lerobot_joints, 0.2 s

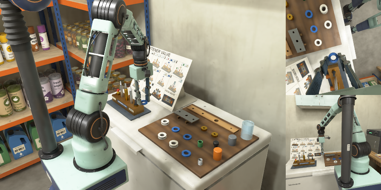R joints -16 22 19 108 -9 52 -50, 417 239 152, 0 0 -100, -100 0 0, 38. Torso joints 379. Base. Camera -235 -722 784, 50 73 -46, 81 -59 -7
{"j1.pos": -15.9, "j2.pos": 22.4, "j3.pos": 19.2, "j4.pos": 107.6, "j5.pos": -9.3, "j6.pos": 51.7, "j7.pos": -50.3, "grip.pos": 28, "t1.pos": 379.1, "forward.pos": 0.0, "left.pos": 0.0, "turn_left.pos": 0.0}

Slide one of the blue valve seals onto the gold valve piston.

{"j1.pos": -20.8, "j2.pos": 25.8, "j3.pos": 20.0, "j4.pos": 98.9, "j5.pos": -10.0, "j6.pos": 57.4, "j7.pos": -45.5, "grip.pos": 21, "t1.pos": 379.0, "forward.pos": 0.0, "left.pos": 0.2, "turn_left.pos": 0.0}
